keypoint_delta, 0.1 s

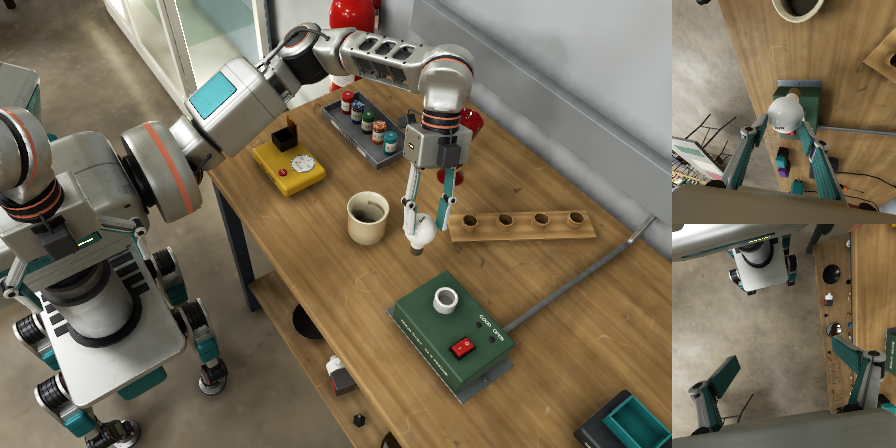R -348 650 383, 0 100 0, 83 0 56, 144. L 168 764 574, -5 90 -43, 94 18 28, 55. Camera 994, 0 80 60, 100 0 0

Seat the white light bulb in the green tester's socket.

R500500500500500500500500500 L532501443499497499524500494
